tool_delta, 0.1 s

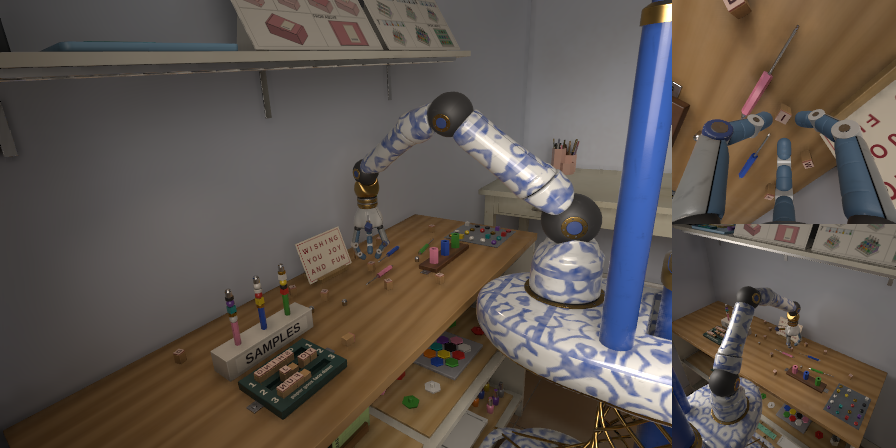R 62 488 1144, -1 100 0, -83 -1 56, 31, tips 0 -24 146, 21 11 147, -20 12 146. Base. Camera 546, -3 32 95, 100 9 0

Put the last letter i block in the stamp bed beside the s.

R501495515500500502501t500501500i500499500m500500500 B500500500
